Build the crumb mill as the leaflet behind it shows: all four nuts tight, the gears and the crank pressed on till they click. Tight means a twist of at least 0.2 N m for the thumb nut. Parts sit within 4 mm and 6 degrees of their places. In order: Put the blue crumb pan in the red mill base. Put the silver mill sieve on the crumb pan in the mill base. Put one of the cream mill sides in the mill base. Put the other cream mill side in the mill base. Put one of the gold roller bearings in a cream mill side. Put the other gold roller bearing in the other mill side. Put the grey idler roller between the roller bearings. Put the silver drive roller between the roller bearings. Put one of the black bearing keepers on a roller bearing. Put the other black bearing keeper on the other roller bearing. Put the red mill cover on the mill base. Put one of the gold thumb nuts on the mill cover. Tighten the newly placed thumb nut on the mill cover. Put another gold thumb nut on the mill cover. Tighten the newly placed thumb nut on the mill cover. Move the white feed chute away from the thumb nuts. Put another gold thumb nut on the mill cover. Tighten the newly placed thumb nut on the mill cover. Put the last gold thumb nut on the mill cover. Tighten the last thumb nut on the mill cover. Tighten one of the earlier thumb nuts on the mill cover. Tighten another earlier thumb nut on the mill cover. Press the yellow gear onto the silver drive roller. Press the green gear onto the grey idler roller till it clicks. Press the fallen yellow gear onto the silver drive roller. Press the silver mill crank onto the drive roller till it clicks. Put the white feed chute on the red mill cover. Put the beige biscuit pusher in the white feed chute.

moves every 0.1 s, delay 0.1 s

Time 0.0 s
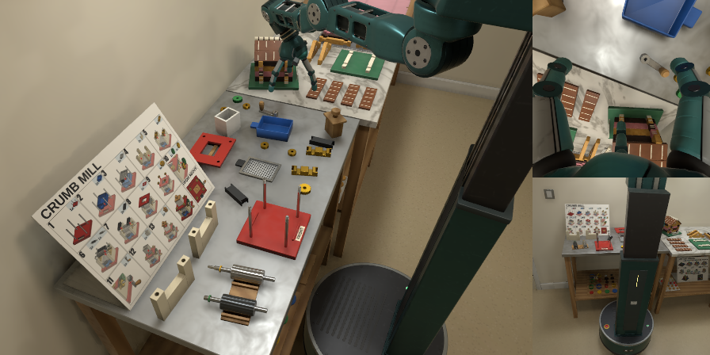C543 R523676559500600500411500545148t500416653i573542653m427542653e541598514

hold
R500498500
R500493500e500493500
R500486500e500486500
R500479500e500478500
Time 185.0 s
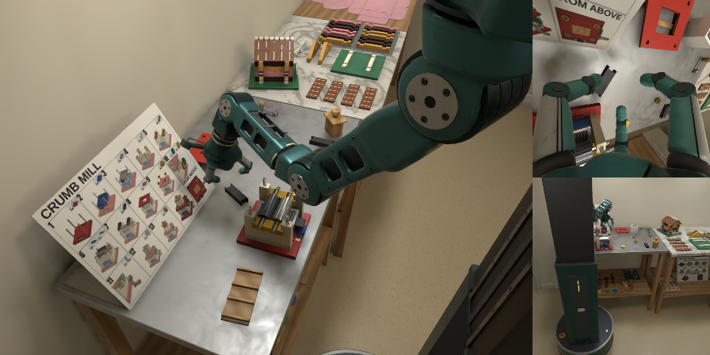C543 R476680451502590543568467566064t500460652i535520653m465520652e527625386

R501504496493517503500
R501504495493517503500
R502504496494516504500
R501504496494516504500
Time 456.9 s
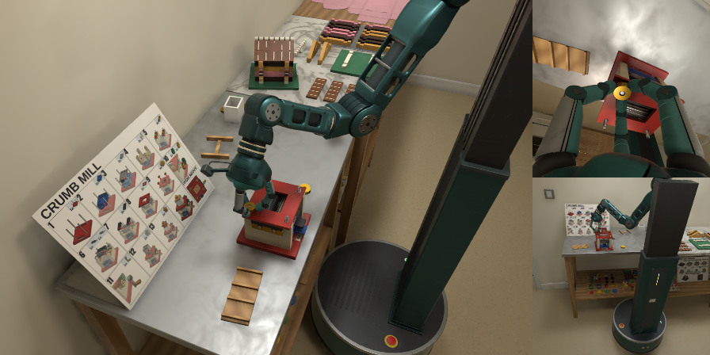C543 R493674410500600500555500584021t500482652i518510652m485509652e559638453

R500500500500525501500t501509496i490490494m510496495
R500500499501513501500t501509496i489490494m510496495
Rt501509496i490490494m510497495
R500500500i490490494m509497496
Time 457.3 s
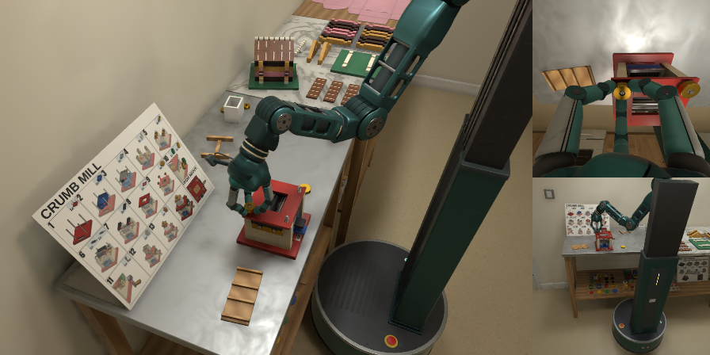C543 R493674410499600500577501564021t500482652i518510652m485509652e561639452

Rt501509496i490490494m509497496
R500500500500499499500t500505498i494494497m505498498
R500500501499497499500t500501500i499499500m501500500
R500500502499488499500t500499500i501500500m499500500
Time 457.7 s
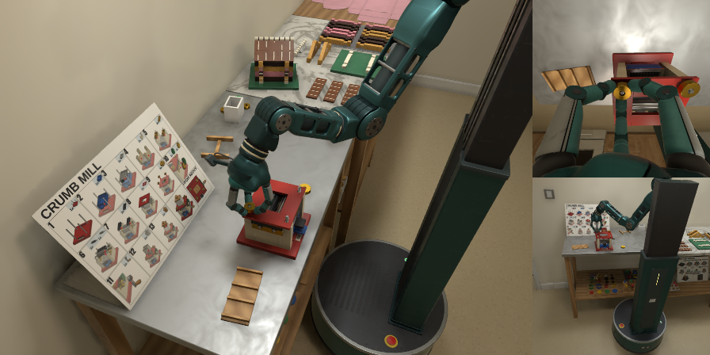C543 R493674410500600500574500568023t500481653i519511653m484509653e561639452

R500501502500472499500t500498500i501501500m499501500
R499501501501460499500t500498499i502501499m498501499
R499501500500454500500t500498500i503501500m498501500
R500500500499452500500t500496500i504502500m495503500
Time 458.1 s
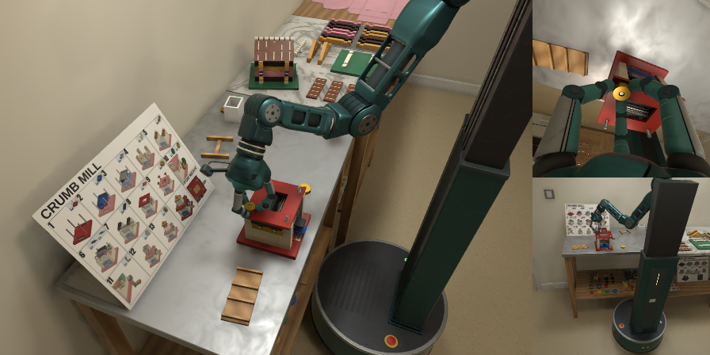C543 R493674411500600500522500597028t500478653i521512652m482510652e555636454

R500499501500451500500i502501500
R499499500500452500500t500506500i496497500m504498500
R499500500500452499500t500506500i490495500m504498500
R500500500500470499500t500506500i494496500m504497500
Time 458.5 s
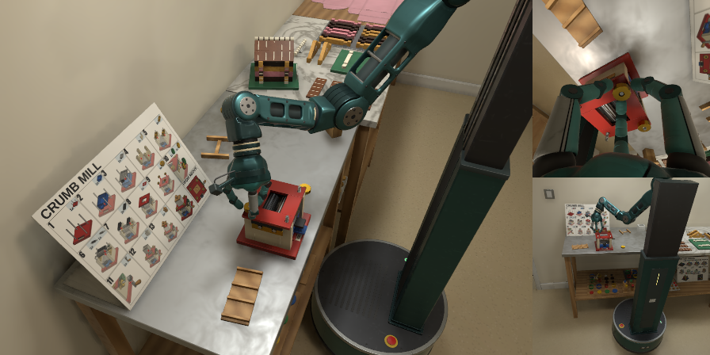C543 R493674411500600501460499591025t500480653i519511653m482510653e546629452

R500500500500508500500t500501500i499500500m505497500
R500500500500538500500t500505497i495497497m506497497
R501500501500548500500t500510495i490494494m511494494
R501499500499549501500t500513494i486492492m514492492
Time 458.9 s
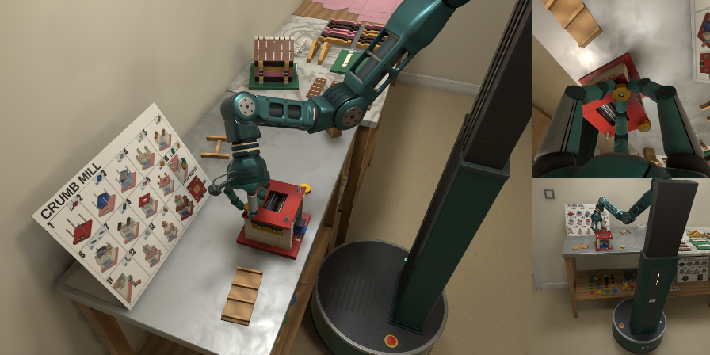C543 R493674411501600501495499600022t500481653i517510652m484509652e550633453

R500499500500549501500
R500499500500549500500
R501498500500549501500
R501498500500538501500t500507498i493496497m507496497
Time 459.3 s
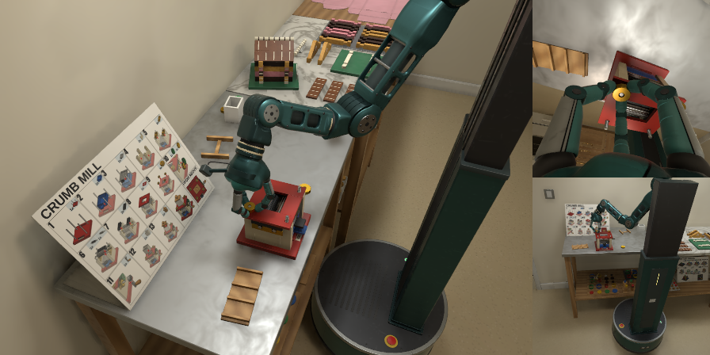C543 R493674411501600500564499577021t500482652i516510652m484509652e559638453

Rt500501500i499500500m501500500
R500498500500494501500t500499500i501500500m499500500
R500499500500473500500t500499499i501501499m499501499
R500500500500460500500t500498499i501501499m498501499
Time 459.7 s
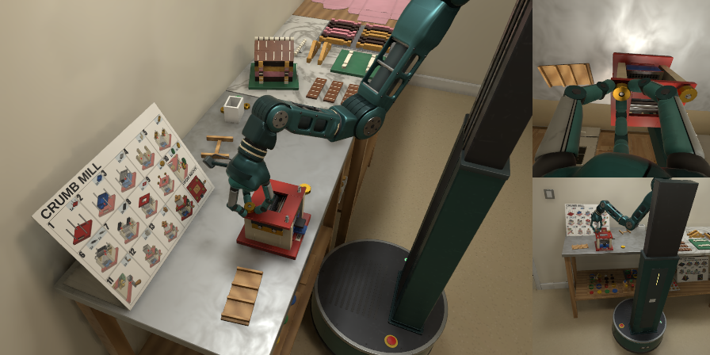C543 R493674411501600500561500579025t500479653i518511653m482510652e559638453

R500500500500454500500t500498500i502501500m498501500
R500500500500452500500t500495500i503502500m496502500
R499500500500451500500t500496500
R499500500500451500500t500506499i496498500m504498500
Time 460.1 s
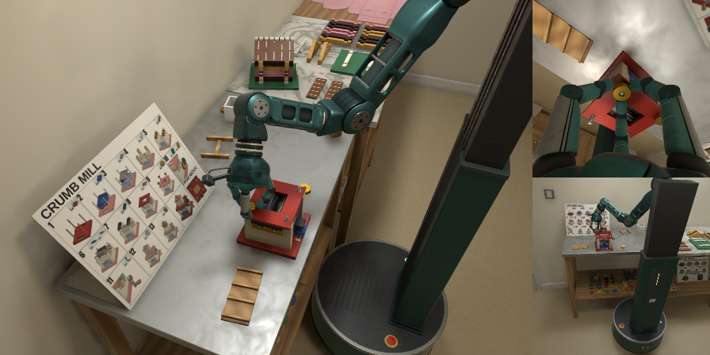C543 R493674410500600501485499599033t500475653i521512652m479512652e551633453

R500499501500452499500t500505500
R500499500500470499500t500505500i496498500m504498500
R500500500500508500500t500499500i500500499m504498500
R500500500500538500500t500504498i496498498m504497498
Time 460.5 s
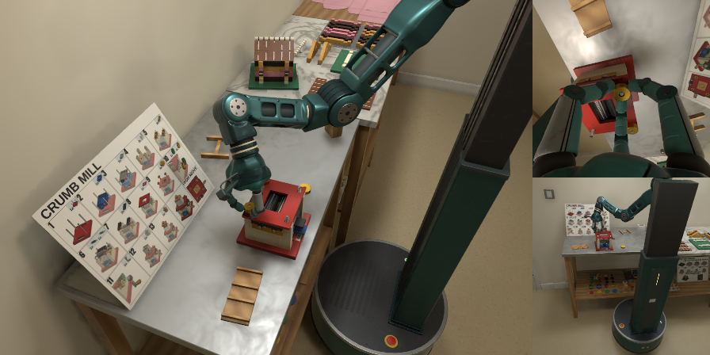C543 R493674411500600501461499592025t500480653i518510652m482510653e546629452

R501500500499548500500t500507497i492495496m509495495
R500500500499549500500t500510496i488493495m511493494
R500500500500549500500t500510496m512493494
R500499500501549501500t500510495i488493494
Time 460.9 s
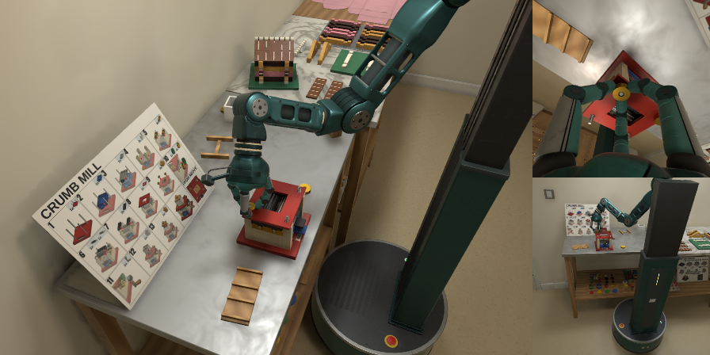C543 R493674411501600500532500595021t500481652i516510652m484509652e555636454

R501499500500548501500m512493493
R500499500500538501500t500506498i493496497m507496497
Rt500501500i499500500m501500500
R500499500500494500500t500499500i501500500m499500500
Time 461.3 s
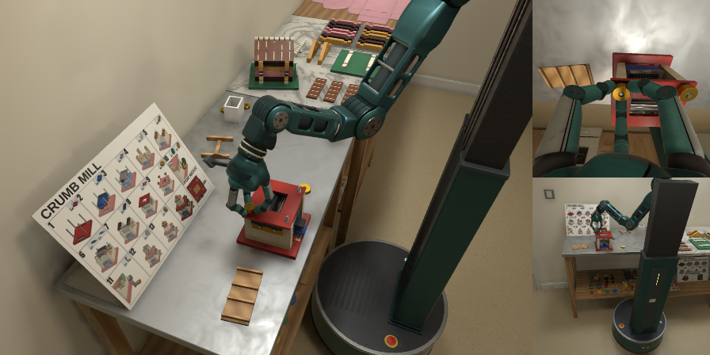C543 R493674411500600500575500566022t500481652i517510652m483510652e560638453

R500500500500473500500t500498500i501501500m499501500
R500500500500460500500t500498499i501501499m498501499
R500500500500454500500t500498500i502501500m498501500
R500500500500452500500t500497500i503501500m498501500
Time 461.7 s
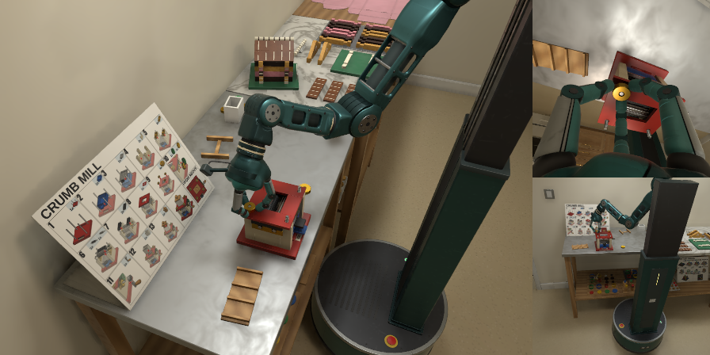C543 R493674411500600501531499595027t500478652i519511652m481511652e556636454

R500500500500451499500i502501500m498501500
R500500500500451499500t500504500i497498500m504498500
R499499500499452500500t500504500m504498500
R499499500499470500500t500504500
